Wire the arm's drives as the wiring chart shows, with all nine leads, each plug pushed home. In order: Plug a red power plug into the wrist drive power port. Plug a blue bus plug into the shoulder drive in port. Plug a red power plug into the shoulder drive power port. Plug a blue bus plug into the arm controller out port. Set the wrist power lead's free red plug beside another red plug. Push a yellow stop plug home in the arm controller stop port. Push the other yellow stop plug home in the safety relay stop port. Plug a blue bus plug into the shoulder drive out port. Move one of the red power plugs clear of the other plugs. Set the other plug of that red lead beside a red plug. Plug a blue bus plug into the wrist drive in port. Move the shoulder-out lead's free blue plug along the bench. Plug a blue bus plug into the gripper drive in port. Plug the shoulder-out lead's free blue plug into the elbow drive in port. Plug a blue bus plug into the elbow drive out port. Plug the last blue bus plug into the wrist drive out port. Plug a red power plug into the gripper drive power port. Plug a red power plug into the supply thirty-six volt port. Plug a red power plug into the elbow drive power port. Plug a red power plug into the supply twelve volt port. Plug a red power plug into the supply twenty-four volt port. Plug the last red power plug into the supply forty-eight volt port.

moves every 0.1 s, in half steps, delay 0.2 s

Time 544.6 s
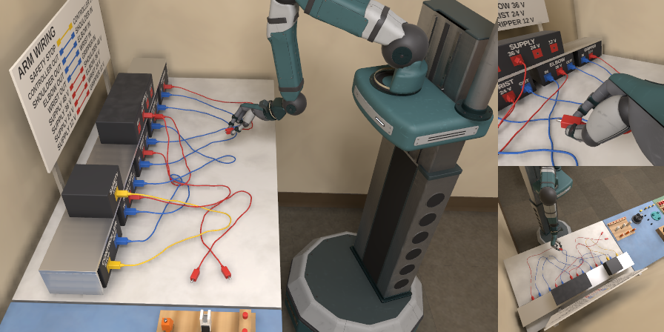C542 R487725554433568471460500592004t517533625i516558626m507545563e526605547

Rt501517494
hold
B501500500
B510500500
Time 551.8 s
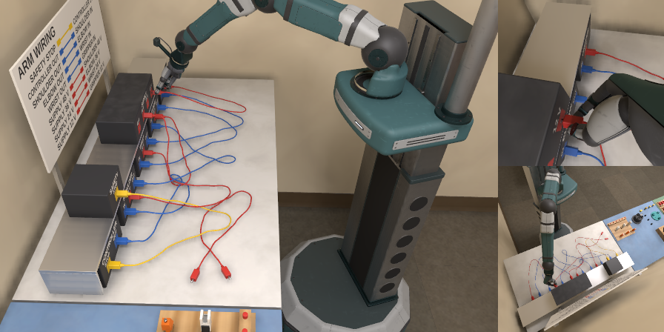C542 R421716596440572465516554582002t514535624i516559626m507546563e514613554

R472498496
R474498494502498502500
hold
R488498497
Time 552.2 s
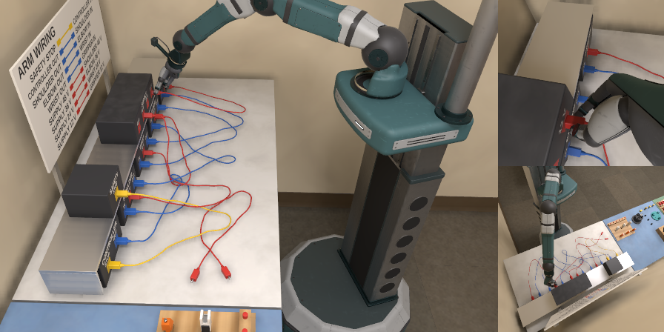C542 R419716596440571464517555582001t510536623i515559626m507546563e513615553

R494500498
R498500498
R498500498
R498500498
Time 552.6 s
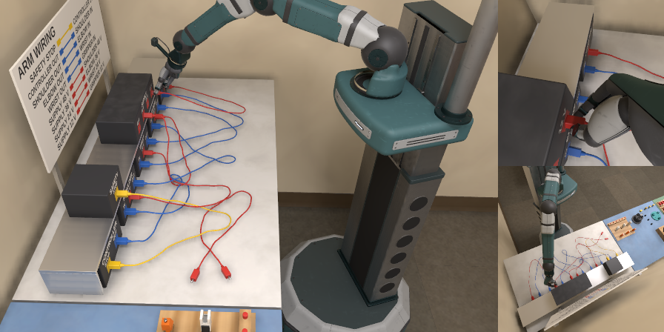C542 R420716596440571465516554582002t511536623i516559626m507546563e513615553

hold
R496500498
R496500498500500500500
hold
Rt505524490i505473487
Rt501508498i501490497
Rt500499500i500501500
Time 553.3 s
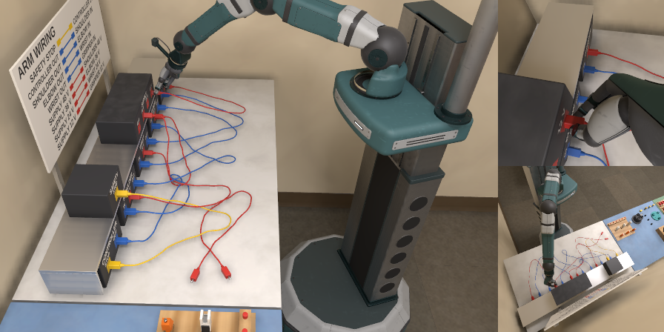C542 R420717596439571465516554582002t512535623i516559626m507546563e513615553

Rt500497500i500503500
Rt501496500i500505500
Rt503488500i500511499m500498504
Rt503490501m500499504
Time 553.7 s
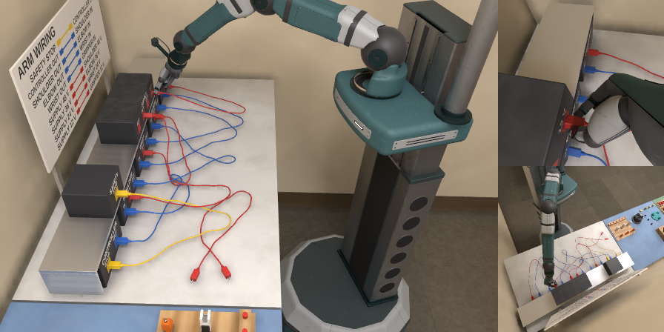C542 R420716596439571465516554582006t511533624i516562627m507546563e513615553

Rt503494500i500505499m500500505
Rt502499500m500500506
Rt501501500i500498500m499500506
R504498500m499499505
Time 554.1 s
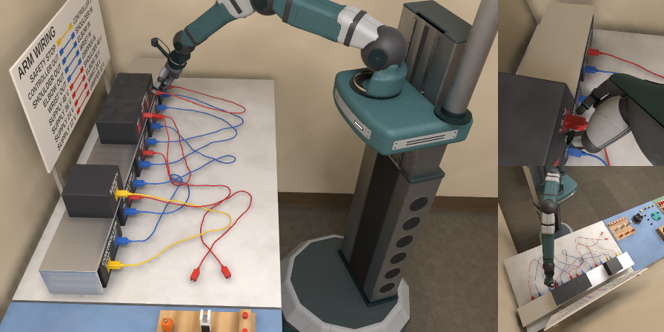C542 R420717596439571465516554582020t514523624i516571626m507545568e513615553

R530490498500502500500m500500502
R558480496500504500500m500500502
R573464484
R578456473500500498500m500500501
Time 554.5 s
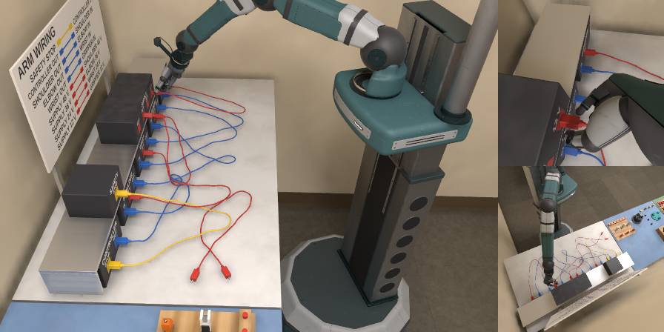C542 R424715595439571465517554582018t515524624i516570626m506544573e514612554

R581470455500496494500
R582490439498492492500
R580502431498490492500
R578506431500490494500
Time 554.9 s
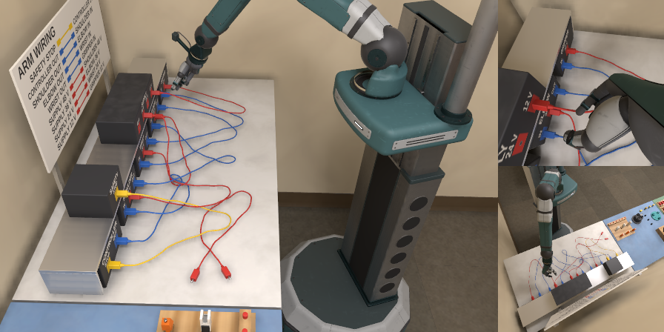C542 R441709589440572465517554583018t515524624i516570626m506544574e521593552

R580506429500490494500
R580506429500488494500
R578506429500488492500
R578506429498488492500
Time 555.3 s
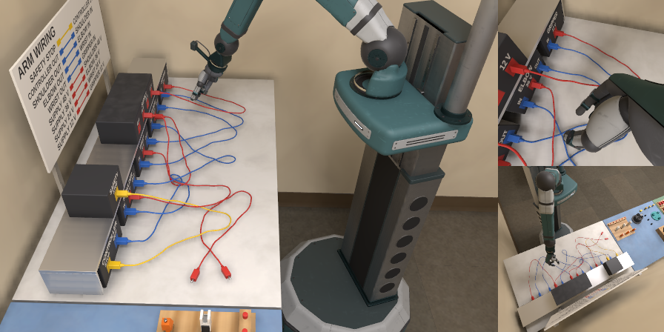C542 R458709574446575461513553584018t515524624i516570626m506544574e526582547

R576506431498488494500
R578506429500488494500
R578506429500486494500
R578506429498486494500
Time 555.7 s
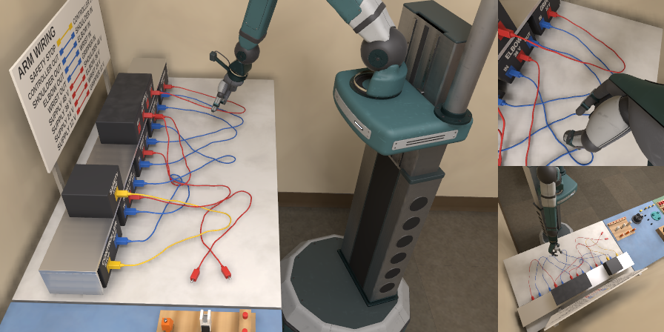C542 R476711560453577457508552585018t515524624i516570626m506544574e530575542

R578506429498486494500
R576506429498484494500
R569508424500478494500
R557512417502468494500
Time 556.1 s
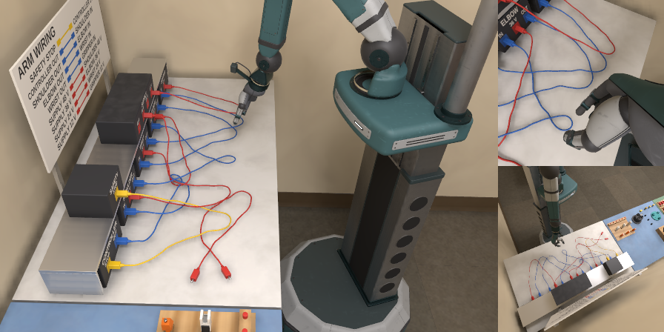C542 R494712545460579453501552586018t515524624i516570626m506544574e533571538

R532516410504456494500
R508520406506446494500
R492522407508442496500
R488522409508442498500
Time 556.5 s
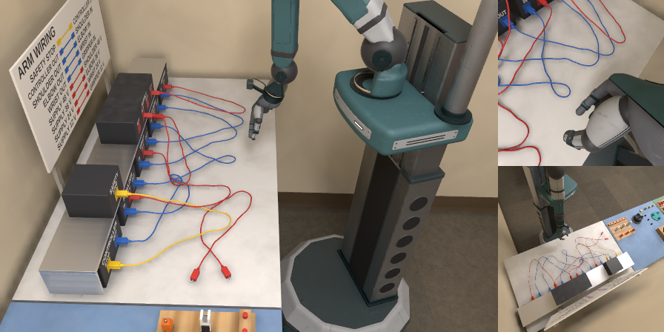C542 R505715528477582447481549585018t515524624i516570626m506544574e530570531

R490524407508442498500
R492522407508440498500
R500522408508440500500
R506522408508442500500
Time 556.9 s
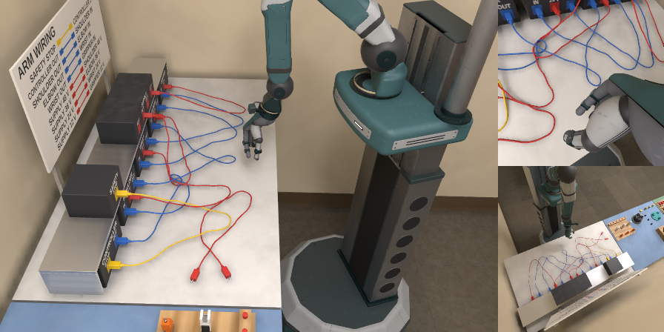C542 R504720510502586448447545572018t515524624i516570626m506544574e524575519

R510522408508442500500
R510522406508440502500
R504522402508442506500
R496520398506444508500
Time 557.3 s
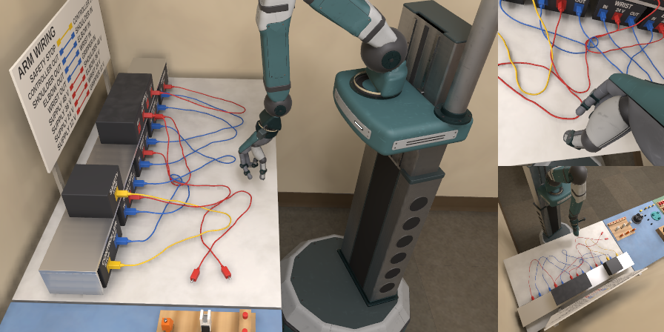C542 R507725492522589460421540546018t515524624i516570626m506544574e520579505

R478516398503450514500
R460514397501458520500
R448510399497464522500
R444510400495470522500
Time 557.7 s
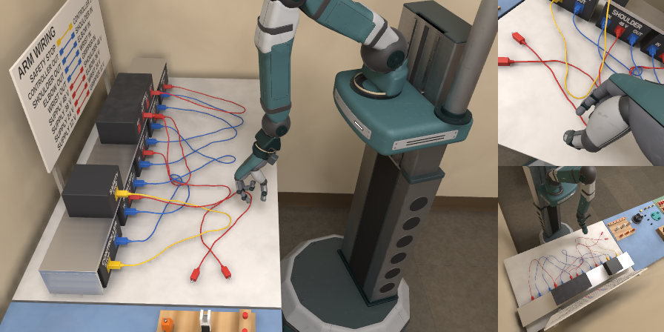C542 R505729473528592473406532513018t515524624i516569626m506544574e521583489

R444508404495474524500
R444510406495474524500
R445508411495476524500
R449508417495480522500
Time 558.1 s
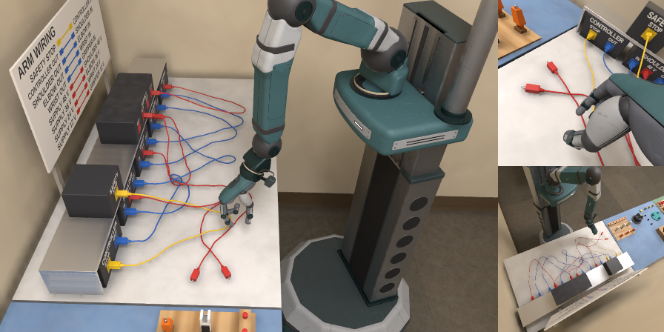C542 R493731453518595476402516490018t515524624i516569626m506544574e522589478

R458506431495484518500
R467504448495490514500
R480502469
R493500488498498504500
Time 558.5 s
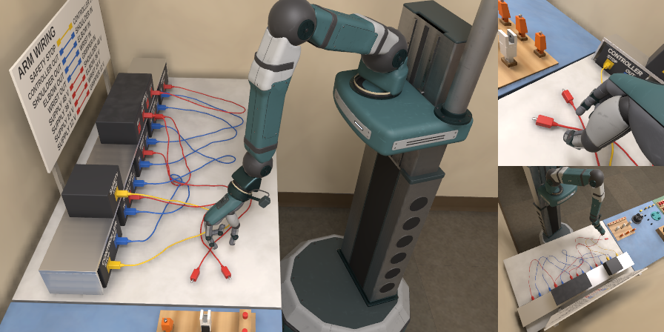C542 R484733437509597475403503476018t515524624i516570626m506544574e522596471

hold
hold
R507520486500496500500
R516542473500494500500
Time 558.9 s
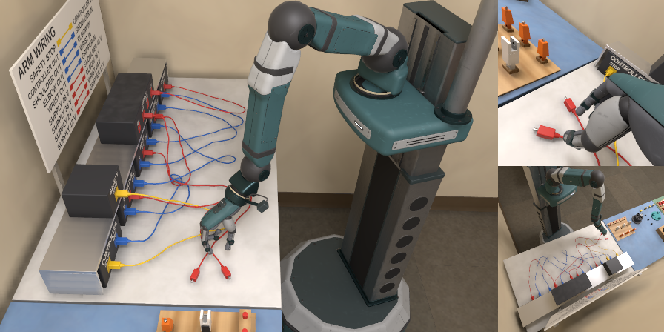C542 R482733434506596474403500475018t515524624i516569626m506544574e522598469

R518554471500492500500
R513552477500494500500
R509546489
R502536496
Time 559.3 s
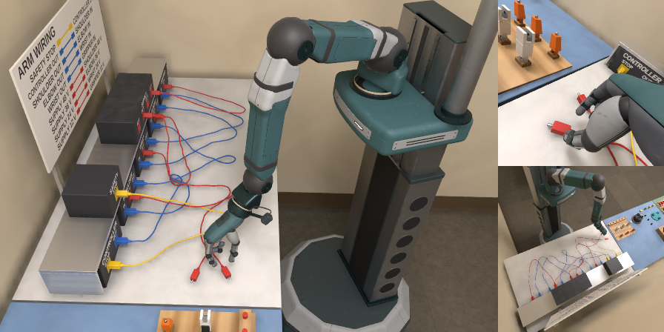C542 R485742429508597475405500470018t515524624i516569626m506544574e521604465

R500520500
hold
hold
Rt500504500i499494500
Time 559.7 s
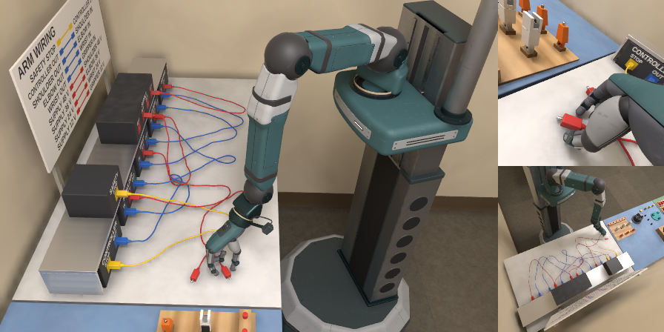C542 R485748428508596475405500470017t515524624i516569626m506544574e520612463

hold
Rt500504500i500494500
Rt500504500i501493500
Rt500504500i501493500
Ri501493499
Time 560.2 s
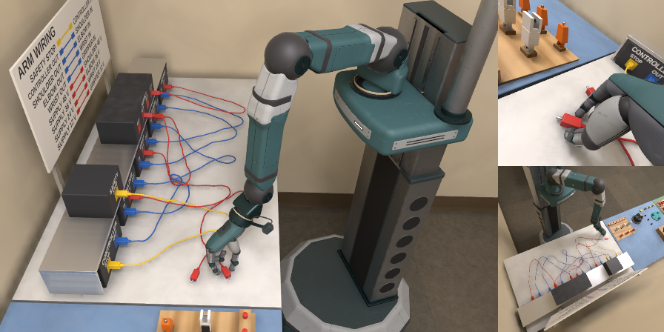C542 R485748428508596475405500470011t515528624i515564626m506544574e520612463

Rt500504500i501493499
Rt500502499i501495498
Rt500503499m500500497
hold
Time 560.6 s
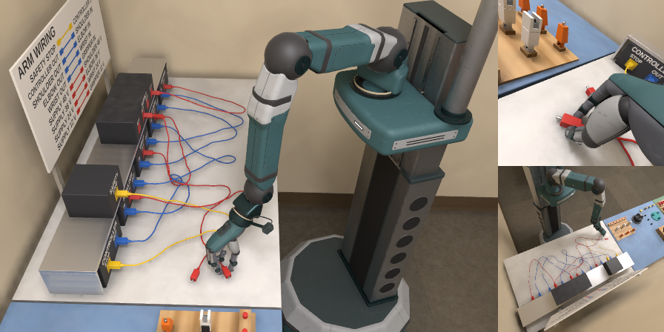C542 R485748428508596475405500470006t515531624i516559626m506544574e520612463

Rm500500497
Rm500500497
R502502498494506498500
R508502498482520495500
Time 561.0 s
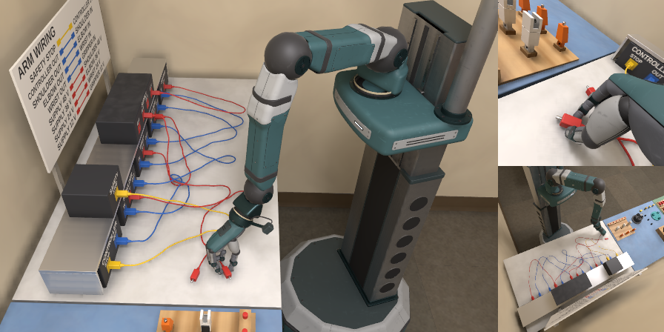C542 R485748428508596475405500470006t515530624i516558625m506544571e520612463

R512504499472528494500
R512506499466532496500
R512508501462532498500
R512510501462530498500
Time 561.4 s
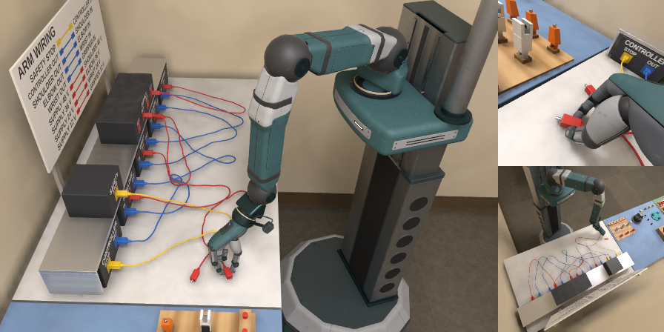C542 R487748427507593463402500481006t515531624i516558625m506544569e520613463

R510510501460526500500
R510510501458524503500
R508510502466518504500
hold
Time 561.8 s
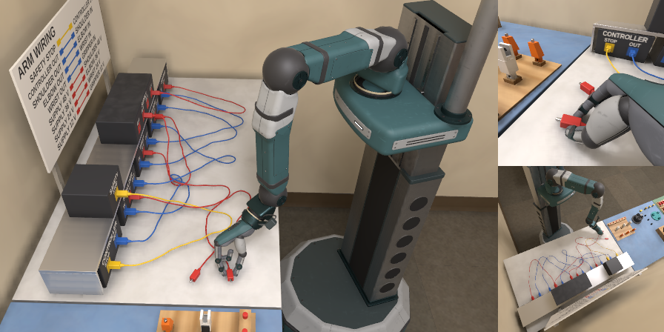C542 R489748427498579439400500503005t516531624i516559625m506544569e519621461

hold
R500504500
R500504500500500500500
Rt499510497i501488496m500500499
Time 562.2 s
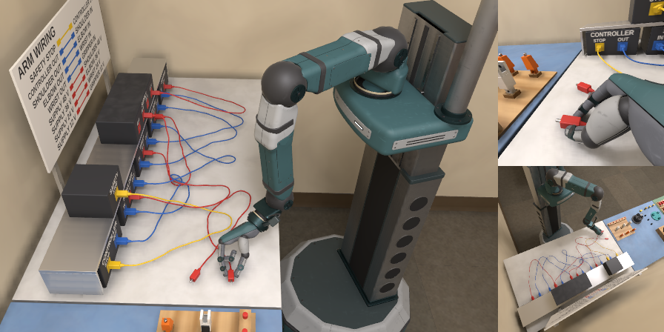C542 R489749426492569428401500511005t517531624i516559625m506544569e519627461

Rt501521492i504478491
R510496497500498500500t502531486i506469484m500500497
R529482492500494500500t502531486m500500497
R541468488500492500500m500500497
R545464487500492500500t503527488i506472486m500500497
